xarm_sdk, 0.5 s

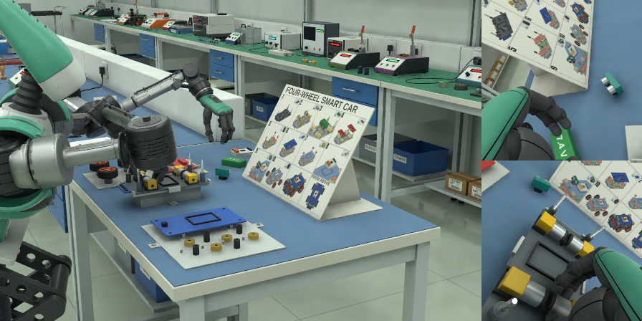R 388 97 62, 0 -1 -100, 98 21 0, 19, tips 15 28 125, 23 61 126, 7 63 126, -10 43 56, -22 42 51. L 615 409 87, 0 -7 -100, -72 69 -5, 32, tips 15 -23 125, 24 -71 126, 7 -70 126, -10 -40 66, -21 -39 60. Base. Camera 335 -1601 583, 17 95 -27, 98 -17 -1
right.set_servo_cartesian([388.2, 97.2, 62.3, -179.8, 0.6, 102.2])
right.set_gripper_position(166)
right.move_thumb(15.0, 28.4, 124.7)
right.move_index(23.5, 61.4, 125.7)
right.move_middle(6.8, 63.0, 125.6)
right.move_ring(-10.4, 42.6, 55.9)
right.move_little(-21.9, 41.6, 51.1)
left.set_servo_cartesian([614.9, 409.2, 87.4, -177.3, -3.0, -134.1])
left.set_gripper_position(284)
left.move_thumb(15.0, -23.3, 124.9)
left.move_index(23.9, -70.6, 125.6)
left.move_middle(6.6, -70.1, 125.6)
left.move_ring(-10.1, -40.4, 66.0)
left.move_little(-21.5, -38.8, 59.8)
base.move(0.0, 0.0, 0.0)

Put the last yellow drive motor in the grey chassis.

right.set_servo_cartesian([388.0, 97.6, 62.6, -179.8, 0.6, 102.1])
right.set_gripper_position(32)
right.move_thumb(18.6, 44.5, 120.5)
right.move_index(22.8, 52.7, 122.7)
right.move_middle(6.0, 55.9, 122.5)
right.move_ring(-10.7, 42.8, 55.6)
right.move_little(-21.2, 40.8, 52.0)
left.set_servo_cartesian([633.7, 381.8, 101.9, -179.3, -0.5, -135.8])
left.move_thumb(14.9, -23.5, 124.9)
left.move_middle(6.6, -70.2, 125.6)
left.move_ring(-10.1, -40.4, 65.3)
left.move_little(-21.2, -39.5, 59.4)
